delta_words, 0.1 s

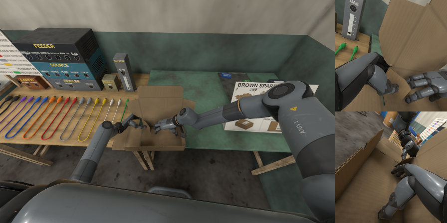R -7 669 345, 1 100 1, -98 1 21, 96, tips 16 -16 120, 30 111 120, 6 114 118, -19 114 117. L -140 631 398, 91 43 1, 1 1 -100, 37, tips 16 -18 124, 26 -71 125, 6 -73 124, -15 -73 121. Base. Camera 1461, 0 79 61, 100 0 0

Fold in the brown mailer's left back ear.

R right 3 down 15 near 1 tipnear 1 tipright 2 close 1t501510503i500495502m500501501r500500500 L right 4 down 2 away 5 tipaway 0 close 4t500501500i500505500m500506500r500505500 B500500500
